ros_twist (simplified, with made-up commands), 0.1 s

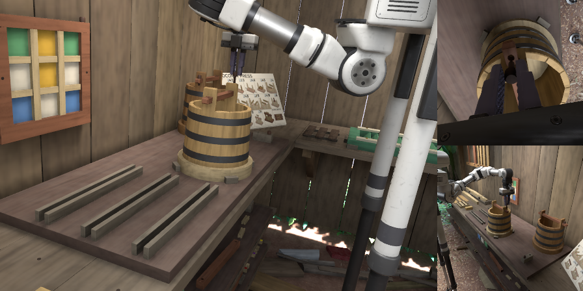R 593 -270 330, 1 0 -100, -100 6 -1, 15. Base. Camera 277 889 430, 28 -92 -29, -94 -32 10

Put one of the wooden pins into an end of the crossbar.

twist: {linear: {x: 0.001, y: 0.003, z: -0.008}, angular: {x: 0.00, y: 0.00, z: 0.00}}
gripper: {position: 0.000}
cmd_vel: {linear: {x: 0.000, y: 0.000}, angular: {z: 0.00}}
